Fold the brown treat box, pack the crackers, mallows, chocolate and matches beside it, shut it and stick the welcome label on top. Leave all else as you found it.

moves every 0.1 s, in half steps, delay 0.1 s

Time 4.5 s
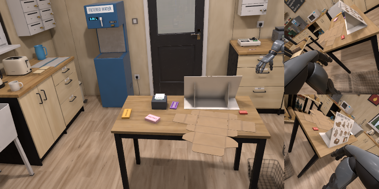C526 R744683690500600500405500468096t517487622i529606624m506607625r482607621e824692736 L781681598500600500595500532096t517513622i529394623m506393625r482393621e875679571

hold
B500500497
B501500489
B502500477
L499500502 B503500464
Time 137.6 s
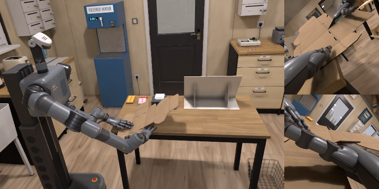C526 R487732544515592535536462585096t624501532i533641599m506653601r478644597e406647484 L438741589528596497405528512029t558396574i533358598m506343597r478357598e326695637

R455516520497486500500 Li500502502m500518518
R455528523496486499500 L503532503m500520520
R456538528493486496500 Lm500521521
R460540529488486493500 Li500501501r500502502
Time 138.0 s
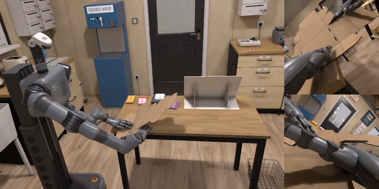C526 R480732544511592536531462587096t624501532i533643596m506653601r478644597e404645480 L438741588529596497405529511029t558396574i533360599m506343596r478358599e325695637

R479526519t500499500 L501530506m500521520
R487518515 Li500501501
R503506513495496496500t499498499 L500530503m500521519r500502503
R518492510498500499500 Lr500502502
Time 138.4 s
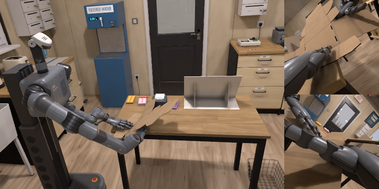C526 R476735546510593535527463589096t624503533i533643596m506653601r478644597e404646480 L439741589528596496405528512028t558396574i533359598m506345599r478357598e325695638

R538486498498506499500t498495498 Lm500522520r500502502
R551488483500512497500t500498500 Lm500522520r500502502
R556498474500518497500 Lm500523520r500501502
R549510466498524499500t501502501
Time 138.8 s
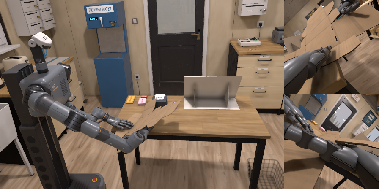C526 R483732545511593536530462588096t623498530i533642597m506653601r478644597e406646483 L439741589527596496405527513028t558396574i533358597m506345599r478357598e326696638

R531522445498530499500t500501500 L499530502m500524520r500501501
R511528428498532499500t500499499 Li500501501m500524520r500501500
R500522448500522500500 Lm500524520
Lr500501501
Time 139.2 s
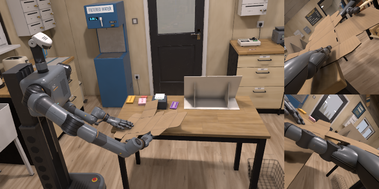C526 R489736533520593532549463579096t624501532i533642597m506653601r478644597e402649480 L439741588527596497405527513028t558396574i533358597m506346600r478356598e326696638

L496532505502500520500i500501502m500524520
R505502504
Li500500501
Lm500525521
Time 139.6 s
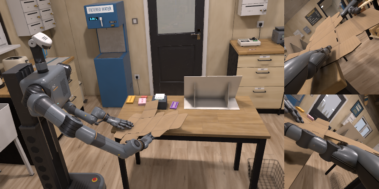C526 R489736532520593532550463578096t624503533i533642597m506653601r478644597e401650478 L439741589527596496405527513028t558396574i533358597m506346600r478356597e326696638

Li500499500
R504504501 Lr500501501
R506506502 Li500501501
Li499500500
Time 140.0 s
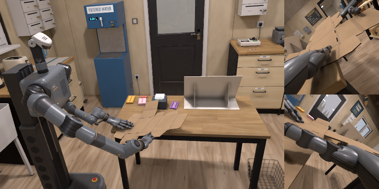C526 R489736532520593531550463578096t624503533i533642597m506653601r478644597e401650478 L439741589527596497405527513028t558396574i533357597m506346600r478356597e326696638

L497530503i500501501m500526522
Li500500499
Li500501500m500526522
R503502500 L493530502m500526521
R499502502 L489526501503498518500i500499498m500527521
R493502505 L480522499503494518500r501500500e506502505
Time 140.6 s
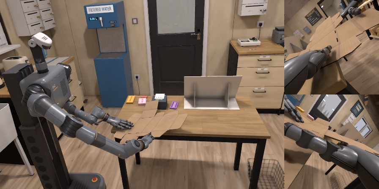C526 R489736532520593531550463578096t624503533i533642597m506653601r478644597e401650478 L439741588527596496405527513027t558396574i533358598m506347601r478356598e326696638

R486502507 L467518496502492520500i500499497e503500513
R484500510 L455516494502490517500i500499497e494498508
R486500514e495494491 L451518490503486515500i500499496m500524519r500499499e486496498
R487500518e498494496 L453520487501484514500i500498495e491496498
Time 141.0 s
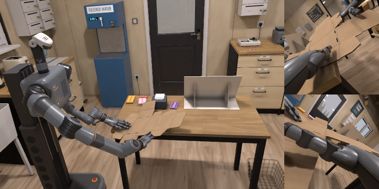C526 R486737534520593532550463578096t624503533i533642597m506653601r478644597e400650476 L433740587525597498403525506026t558396574i533358598m506349603r478356598e324695639

R493500518 L459522487500484513500i500497495e493498496
R496500523 L465522489500484513500i500499500m500523519e495500491
R500500528 L466520490500482513500i500502504m500523519e501502493
R503500534 L468520492500480513500i500502503e505502494
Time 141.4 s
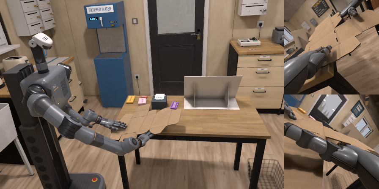C526 R485736538520593532550463578096t624503533i533643597m506653601r478644597e399649475 L426740584524597501403524494028t558396574i534356594m506347602r478356597e321694638

R506500534 L474520494500480513500e508504491
R507500529 L480520496500484513500m500524519e509504489
R506500518 L486520498498490512500e509506495
R504500511 L489520501498492512500e508504496
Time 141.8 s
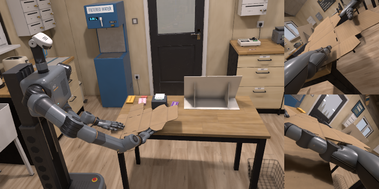C526 R486737545520593532550463578096t624503533i533643597m506653601r478644597e401650478 L423740582523597504404524483028t558396574i533357596m506347602r478355597e323695638

L490520502
hold
Lm500523519
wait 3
R497498500
hold
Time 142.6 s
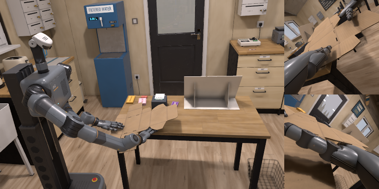C526 R486737546520593532550463578096t624503533i533643597m506653601r478644597e401651479 L423740582524597505405524481028t558396574i533357596m506347602r478355597e324695638

hold
hold
R497514500496502505500
R493528499493504512500
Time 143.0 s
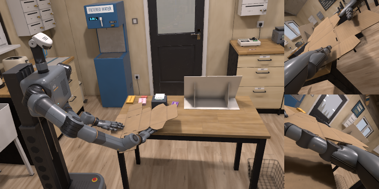C526 R486736546520593532550463578096t624503533i533643597m506653601r478644597e401651478 L423740582524597505405524481028t558396574i533357596m506347602r478355597e324695638

R491534498491504514500 Lm500523519
R491534498490504512500
R490534499491504514500
R491528498491504514500
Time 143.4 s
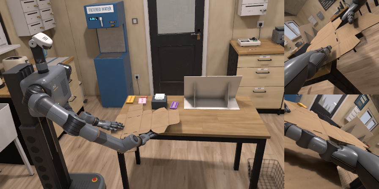C526 R484742545513596526555471578096t624503533i533643597m506653601r478644597e403650482 L423740582523597505405524481028t558396574i533357596m506347602r478355597e324695638

R496518499
Lr500501501
hold
Lm500522519
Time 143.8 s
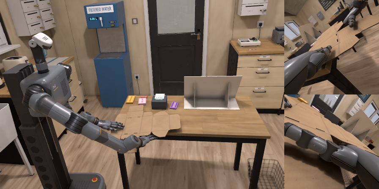C526 R482747544507597521558479578096t624503533i533643597m506653601r478644597e405650485 L423740582523597505405524481028t558396574i533357596m506347602r478355596e324695638

L493518502
L496502502
L500484503
L500478503m500521517e507502498
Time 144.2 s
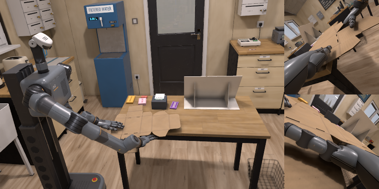C526 R482747544507597521558479578096t624503533i533643597m506653601r478644597e405650485 L423739582522597505404523481026t558396574i533357596m506351606r478356597e324695638

L502480501498502509500m500519513e515504507
L521476509498512506500m500513509e524504518
L544472519499522504500m500508505e535504529
L560484524500530503500m500502501
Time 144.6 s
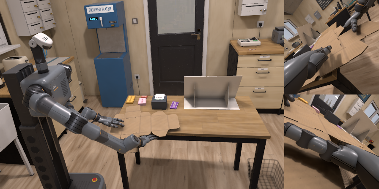C526 R482747544507597521558479579096t624503533i533643597m506653601r478644597e405650485 L425734583520598503403520484018t558396574i533357596m506367619r478356597e326696640

L563500527500534503500m500488492
L550516521499526502500m500484488
L528528513498514499500m500484488
L510522506m500490491
